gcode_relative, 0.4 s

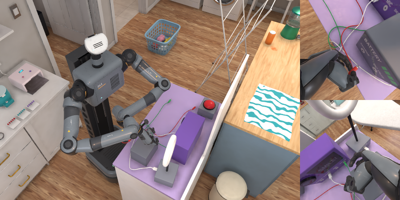R 518 7 1033, 5 82 -57, 70 -44 -56, 15, tips 17 25 108, 26 69 109, 6 44 75, -13 41 67. L 347 -90 899, 43 -63 -65, 1 -71 70, 0, tips 30 -32 108, 24 -53 111, 6 -45 64, -13 -41 57. Base. Camera 1041 -643 2421, -41 47 -78, 75 67 1

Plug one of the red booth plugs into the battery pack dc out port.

T1 G91 G1 X-2.0 Y-3.2 Z-10.8 A0.1 B0.6 C-0.6 S15.7
T2 G91 G1 X17.8 Y-26.7 Z-9.7 A-0.2 B-3.7 C-6.0 S0.0
